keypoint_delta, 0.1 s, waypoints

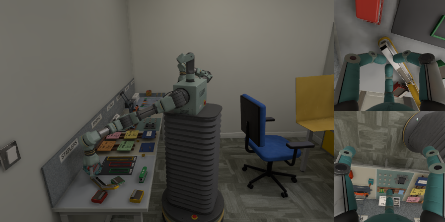R 139 486 2004, 0 100 0, -42 0 -91, 142, tips 0 -82 147, 71 41 147, -71 41 147. L -462 765 1068, 0 100 0, 73 0 69, 14, tips 0 16 133, 12 -8 132, -12 -8 131. Base. Camera 799, -1 33 94, 100 3 0

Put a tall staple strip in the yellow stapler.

R500500499500501500500501500 L500505500497499496504499503t500497498i500501500m501502499 B500500500
